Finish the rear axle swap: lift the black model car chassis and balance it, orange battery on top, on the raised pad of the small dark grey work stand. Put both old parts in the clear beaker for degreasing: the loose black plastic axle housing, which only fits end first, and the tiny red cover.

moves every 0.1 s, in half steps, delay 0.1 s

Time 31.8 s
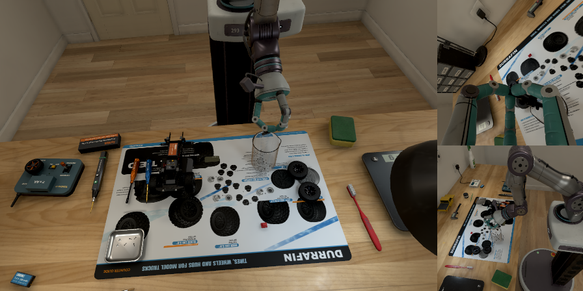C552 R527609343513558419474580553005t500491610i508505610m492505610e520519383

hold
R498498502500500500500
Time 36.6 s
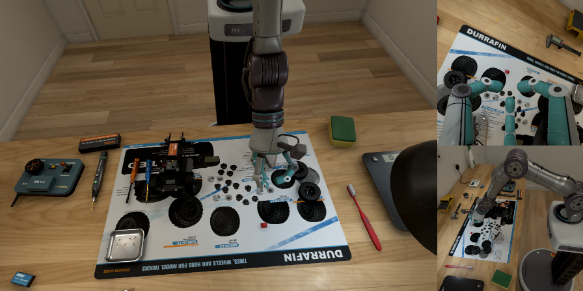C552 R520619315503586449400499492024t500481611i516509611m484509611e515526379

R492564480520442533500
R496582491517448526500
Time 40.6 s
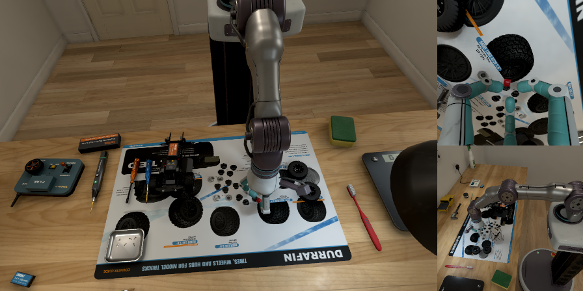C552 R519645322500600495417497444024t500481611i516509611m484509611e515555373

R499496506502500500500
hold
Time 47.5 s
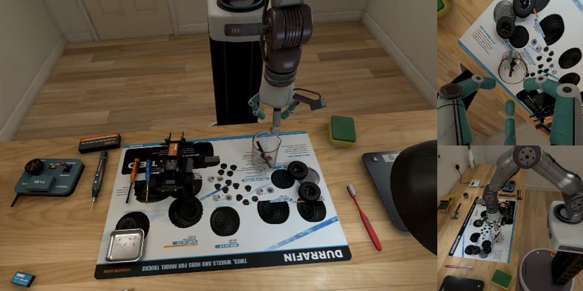C552 R526607354500600500410500456045t500470612i525515611m476514611e519507391

R498454502
R498480500t500501499
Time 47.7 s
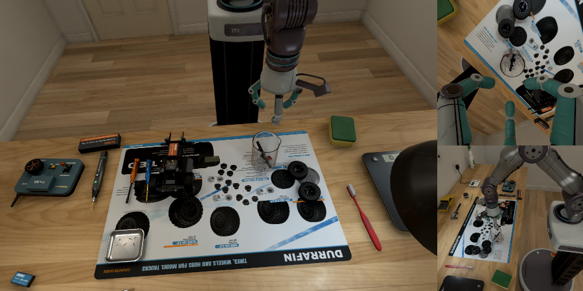C552 R526602355500600500410500456046t500469612i526515611m475515611e518504394

R498492500
hold
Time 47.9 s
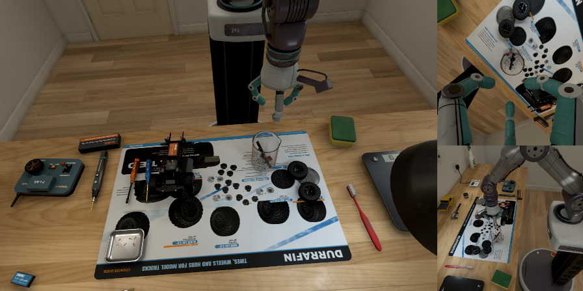C552 R526601354500600500410500456046t500470611i526515611m474515611e518504394

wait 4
R500502502
hold
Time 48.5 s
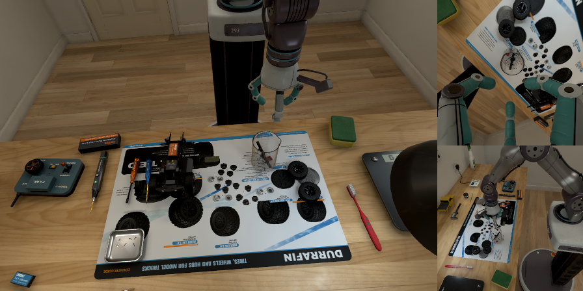C552 R526601355500600500410500456046t500470611i526515611m474515611e518504394

R498500502
hold
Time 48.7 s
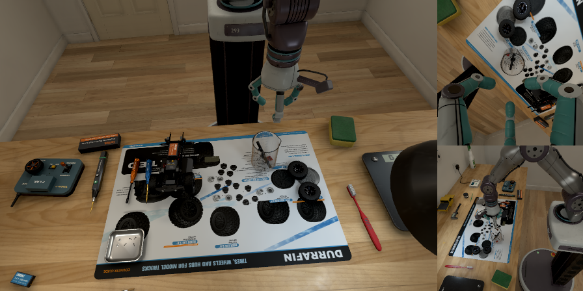C552 R526601355500600500410500456046t500470611i526515611m474515611e519504394

hold
hold
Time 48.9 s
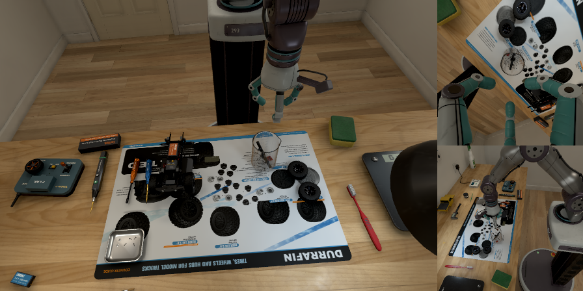C552 R526601355500600500410500456046t500470611i526515611m474515611e518504394

hold
hold
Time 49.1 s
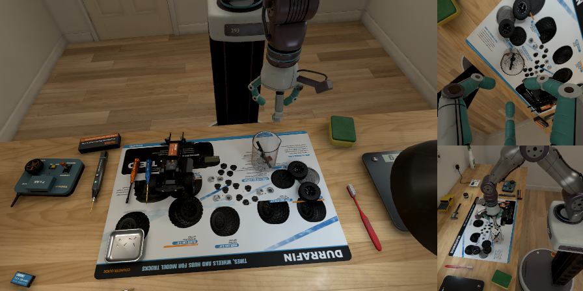C552 R526601355500600500410500456046t500470611i526515611m474515611e518504394

hold
hold
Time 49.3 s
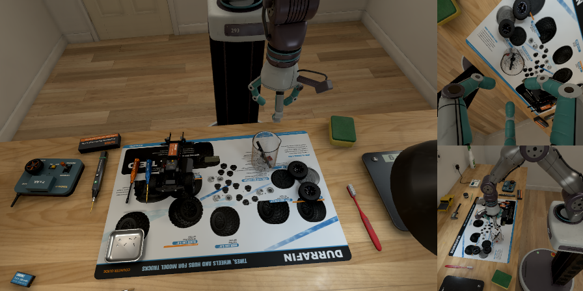C552 R526601355500600500410500456046t500470611i526515611m474515611e518504394

hold
hold
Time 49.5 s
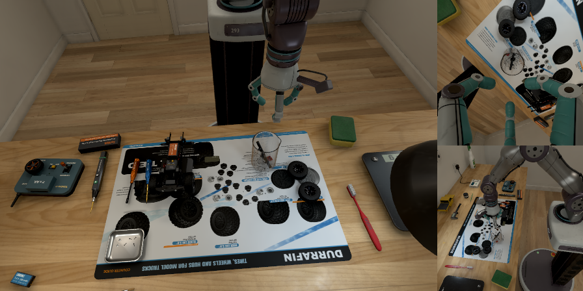C552 R526601355500600500410500456046t500470611i526515611m474515611e518504394

done
